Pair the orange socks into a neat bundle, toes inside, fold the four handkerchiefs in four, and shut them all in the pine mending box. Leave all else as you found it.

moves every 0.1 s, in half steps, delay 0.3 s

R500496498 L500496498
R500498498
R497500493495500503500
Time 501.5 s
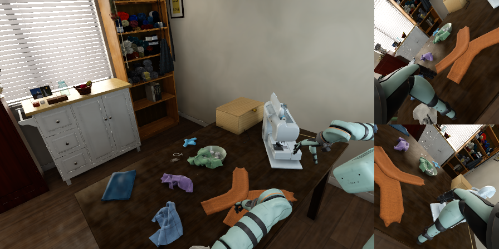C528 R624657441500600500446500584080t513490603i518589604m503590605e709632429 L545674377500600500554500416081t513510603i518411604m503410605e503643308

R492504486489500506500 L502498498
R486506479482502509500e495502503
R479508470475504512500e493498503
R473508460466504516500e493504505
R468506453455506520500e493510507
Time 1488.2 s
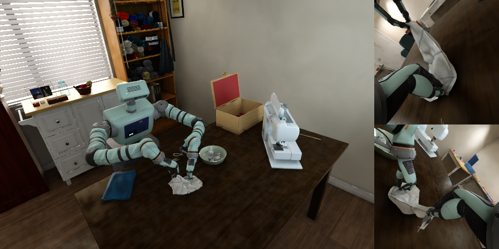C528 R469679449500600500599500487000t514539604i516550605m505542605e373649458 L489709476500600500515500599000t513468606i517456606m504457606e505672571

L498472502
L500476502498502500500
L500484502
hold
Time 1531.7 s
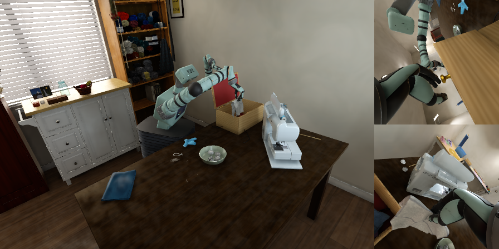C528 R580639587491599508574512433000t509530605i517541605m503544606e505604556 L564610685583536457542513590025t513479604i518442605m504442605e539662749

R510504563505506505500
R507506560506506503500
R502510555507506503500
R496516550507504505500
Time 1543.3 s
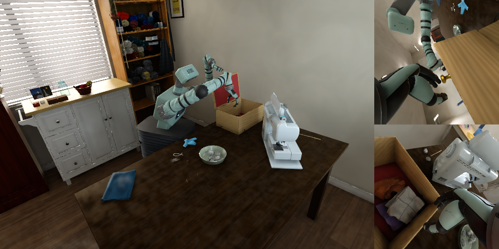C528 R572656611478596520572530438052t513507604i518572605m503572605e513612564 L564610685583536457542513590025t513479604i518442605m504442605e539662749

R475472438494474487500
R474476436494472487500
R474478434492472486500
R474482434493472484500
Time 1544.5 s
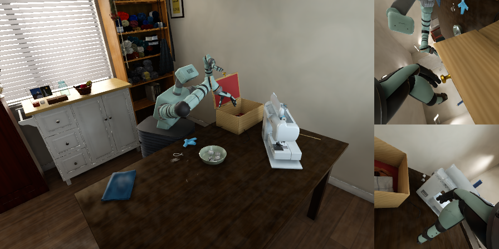C528 R557643571509600500599491493080t512490603i518588605m503590605e484620520 L564610685583536457542513590025t513479604i518442605m504442605e539662749

R473492458502474490500
R475494461500474490500
R479496463500476490500
R482498468502480490500
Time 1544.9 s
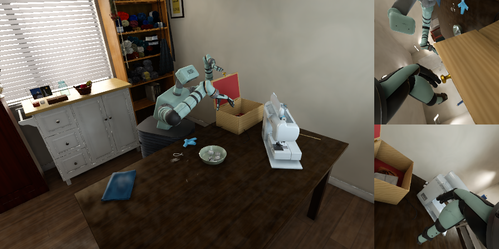C528 R551641560517598504597483514080t512490603i518588605m503590605e470629511 L564610685583536457542513590025t513479604i518442605m504442605e539662749

R483496474502482492500
R487496485501488496500
hold
hold
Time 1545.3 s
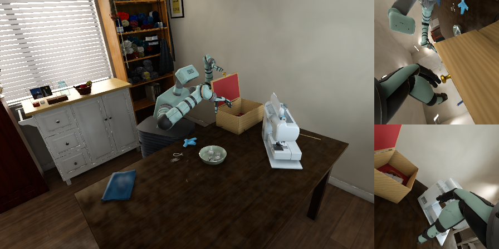C528 R547641553524597508592475531080t512490603i518588605m503590605e458633507 L564610685583536457542513590025t513479604i518442605m504442605e539662749

hold
hold
hold
Lt500503501i500496501m500503498
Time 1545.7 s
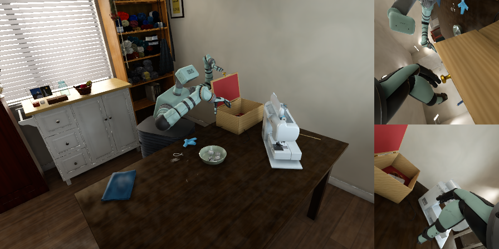C528 R546641552525596509590474534080t512490603i518588605m503590605e455633507 L564610685583536457542513590025t513479604i518442605m504442605e539662749

Lt500512502i498486502m500514489
Lt500523501i496476501m501519475
Lt500526498i495475498m501517466
Lt500520497i497483497m501507473
Lm501500484
Lm500500492
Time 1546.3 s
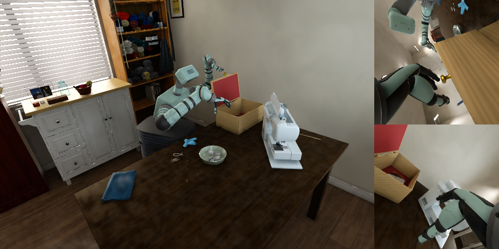C528 R546641552525597509590474534080t512490603i518588605m503590605e455633507 L564610685583536457542513590036t513491606i516428607m504456593e539662749

Lm500501496
hold
Lt500498501i499508502
L495498495t500492501i499513501
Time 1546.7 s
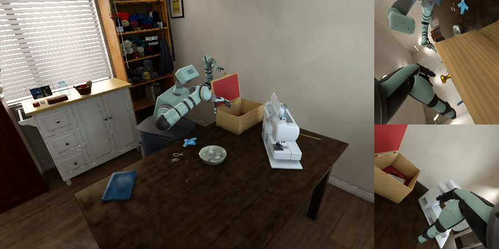C528 R546641552525597509590474534080t512490603i518588605m503590605e455633507 L564610685583536457542513590060t513510603i513412604m505462565e539662749

L490496490502500500500t500489501i499516501
L486496487504500501500t500489501i500512500
L487496485t500491500i500512500
L489496484502500500500t500494499i500505500
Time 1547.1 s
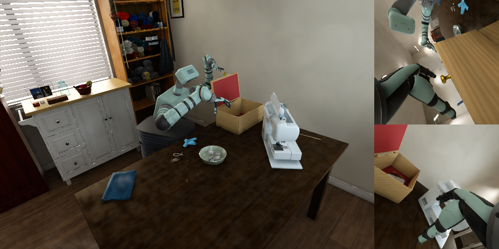C528 R546641552525597509590474534080t512490603i518588605m503590605e455633507 L564610684583536457542513590055t512508604i513418605m505464563e539662749

L489496482504502501500t500496498i500505500
L489496482504502501500t500492499i500503500
L491498482504500501500t500498500i500501500
L493498482504500501500t500496500i500507499m500500499
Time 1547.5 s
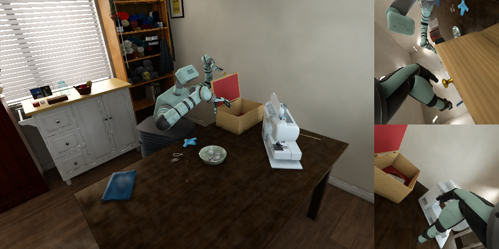C528 R546641552525597509590474534080t512490603i518588605m503590605e455633507 L562610681583537458541511590034t513495605i512433605m505464563e539659750

L493496482i500501500m501500500
L496498481t500495500
L498502481t500499500i500499500
L499504484t500495499i501506499m500500499
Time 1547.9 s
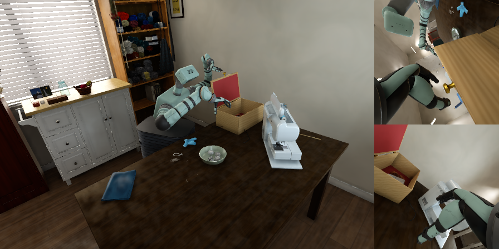C528 R546641552525597509590474534080t512490603i518588605m503590605e455633507 L560610677582539459542508590028t513491604i512436605m505464562e539655750

L501504486t500498500i500499500m499500500
L500504488t500496500i500502500
L500504488t500499500i500497500
Li500498500
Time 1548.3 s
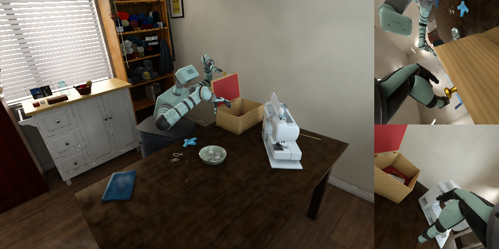C528 R546641552525597509590474534080t512490603i518588605m503590605e455633507 L560611673582540459542508590023t513487604i513438605m506464562e539653750

Lt500501500
hold
hold
hold
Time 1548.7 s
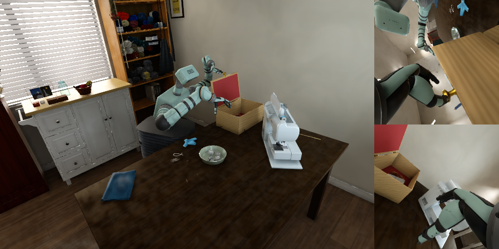C528 R546641552525597509590474534080t512490603i518588605m503590605e455633507 L561612670582540459542508590021t513484604i513437605m505464562e539653750

hold
L498498502
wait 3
L502498500
L506500499
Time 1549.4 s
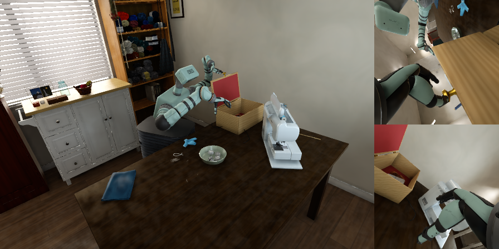C528 R546641552525597509590474534080t512490603i518588605m503590605e455633507 L561612670582540458542508590022t513485604i513436605m505464562e539654750

L507502497
L507504497
L507502497
L507502497
L507502497
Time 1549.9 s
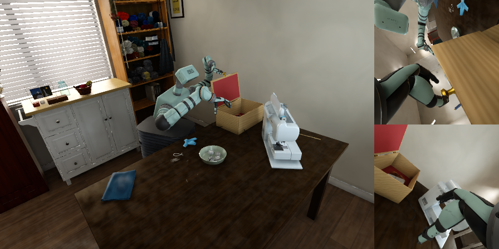C528 R546641552525597509590474534080t512490603i518588605m503590605e455633507 L562613670582540458542508590022t513485604i513436605m505464562e539654750

L507502497
L507502497
L507502497
L507502497
